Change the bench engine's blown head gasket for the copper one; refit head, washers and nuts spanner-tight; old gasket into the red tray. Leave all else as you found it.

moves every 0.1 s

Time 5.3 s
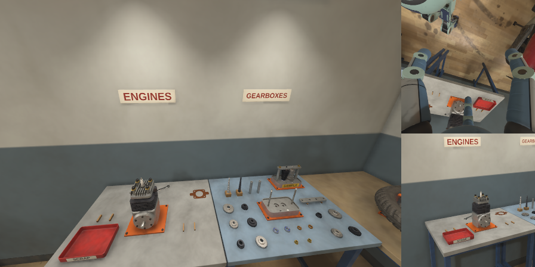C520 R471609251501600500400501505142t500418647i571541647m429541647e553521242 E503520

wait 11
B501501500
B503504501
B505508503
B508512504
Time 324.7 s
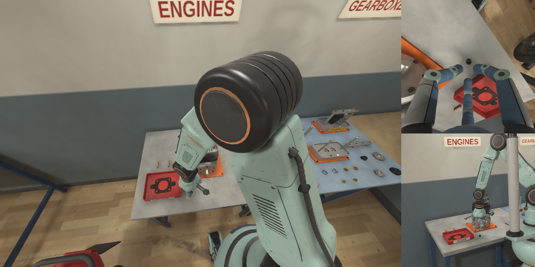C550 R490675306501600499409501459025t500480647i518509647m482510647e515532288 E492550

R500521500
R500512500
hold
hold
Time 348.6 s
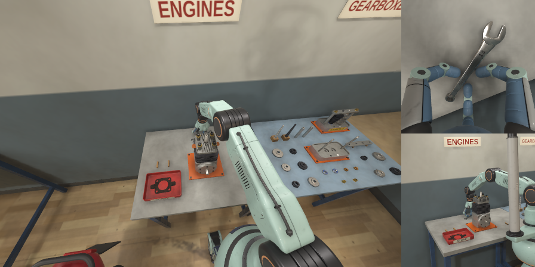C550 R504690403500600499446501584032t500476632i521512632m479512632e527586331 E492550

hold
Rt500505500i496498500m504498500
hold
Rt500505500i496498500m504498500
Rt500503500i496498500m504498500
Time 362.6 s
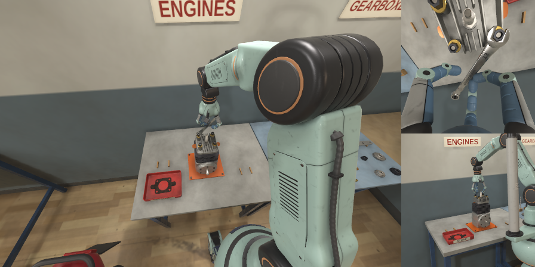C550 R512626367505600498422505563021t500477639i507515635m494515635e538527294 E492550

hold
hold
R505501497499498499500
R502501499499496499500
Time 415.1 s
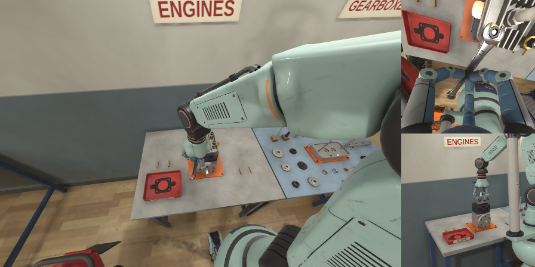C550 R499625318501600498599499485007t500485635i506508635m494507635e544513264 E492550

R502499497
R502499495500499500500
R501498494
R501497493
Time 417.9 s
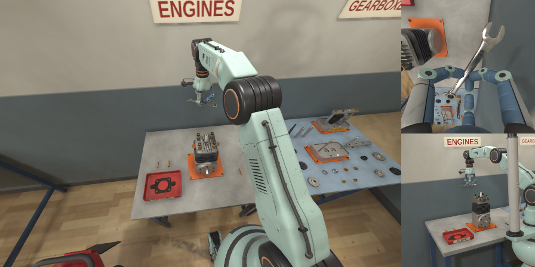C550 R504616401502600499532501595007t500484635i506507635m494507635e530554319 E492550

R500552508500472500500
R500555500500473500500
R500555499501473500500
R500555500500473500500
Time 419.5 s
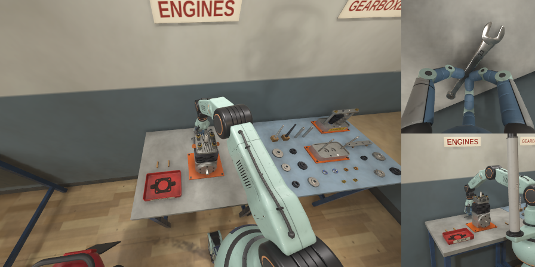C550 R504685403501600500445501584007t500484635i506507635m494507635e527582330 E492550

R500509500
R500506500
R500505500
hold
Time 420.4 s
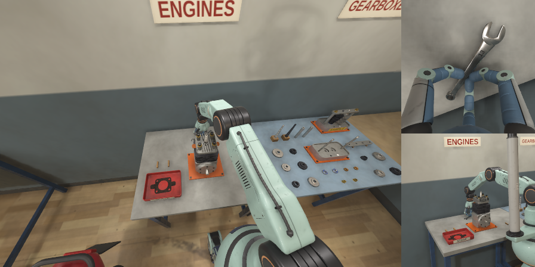C550 R504689403501600500445501584010t500483633i509507632m492507633e527585331 E492550

Ri513504499m487504499
Rt500495500i510504500
Rt500498499i504502500m496502500
Rt500500499
Ri499500500
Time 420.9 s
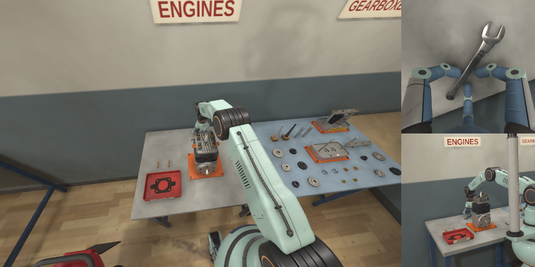C550 R504689403501600500445501584029t500478632i519511632m481511632e527585331 E492550

hold
hold
R500491500t500489501i510506503m490506503
R500482500t500487507i516509510m485509510
R499475500t500486509m487508509
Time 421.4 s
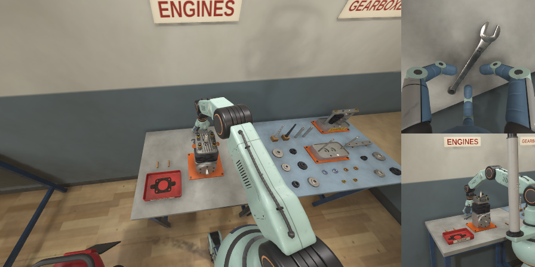C550 R504684403501600500445501584052t500467637i530518639m470517639e527582330 E492550

R500472499
R500465500t500495503i502501501
R500457500t500497502
R501452499t500499500
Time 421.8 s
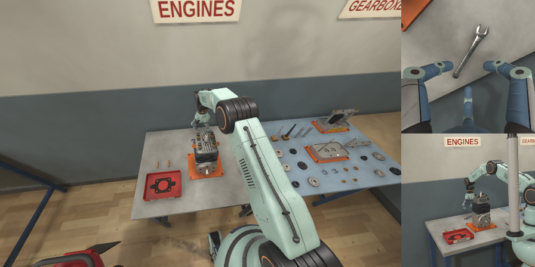C550 R504668403501600500445501584063t500460643i534520642m466520642e528572327 E492550

R503450498t500501499
R507449496t500500499
R511449493
R517451489
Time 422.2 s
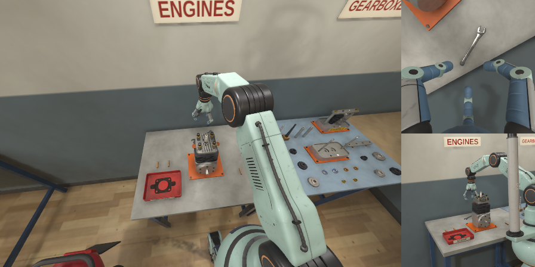C550 R508646400501600500445501584063t500460642i534520642m466520642e531559322 E492550

R522454485
R526459482
R530462480
R533467478
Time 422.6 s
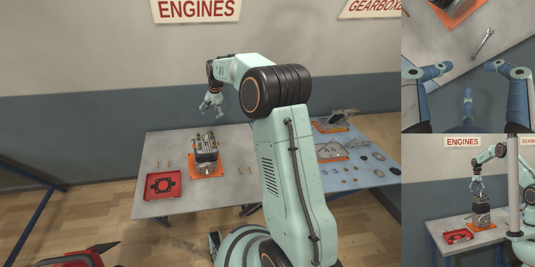C550 R520628392501600500445500584063t500460642i534520642m466520642e537543312 E492550

R535470476
R536472476
R534474477
R531478479
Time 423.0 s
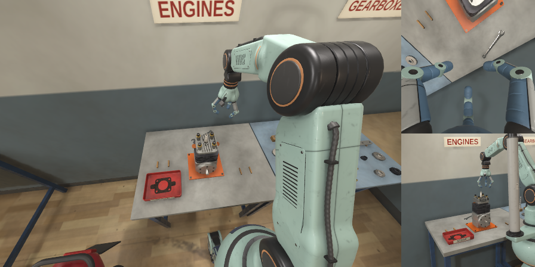C550 R534617382501600500445500584063t500460642i534520642m466520642e545531301 E492550

R527480482
R524482484
R521485486
R517488489
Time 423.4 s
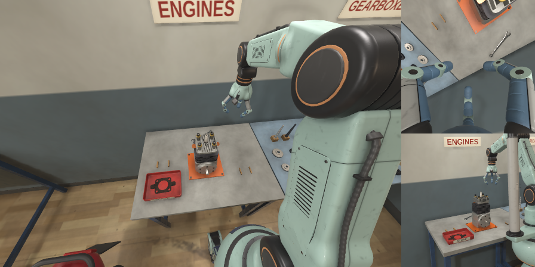C550 R545609376501600500445500583063t500460642i534520642m466520642e549525293 E492550

R513490491
R507494495
R502498498500500499500
hold
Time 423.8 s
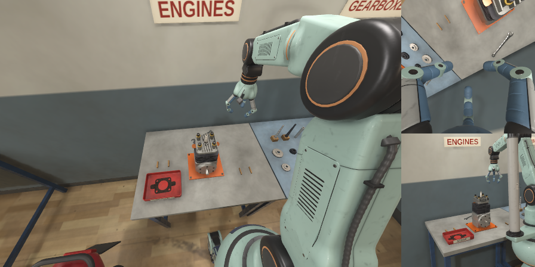C550 R547607374501600500445501584063t500460642i534520642m466520642e550523290 E492550

hold
hold
hold
hold
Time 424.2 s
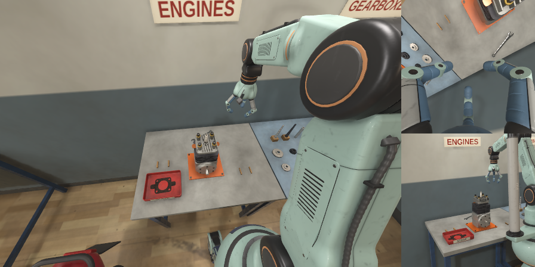C550 R547607374501600500445501584063t500460642i534520642m466520642e550523290 E492550

hold
hold
hold
hold
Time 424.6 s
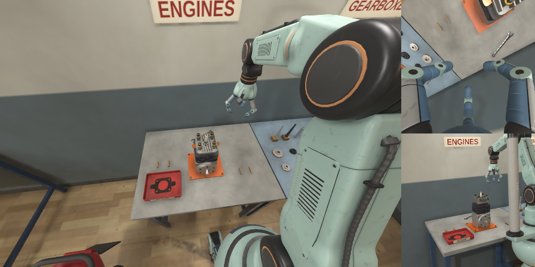C550 R547607374502600500445501584063t500460642i534520642m466520642e550523290 E492550

done
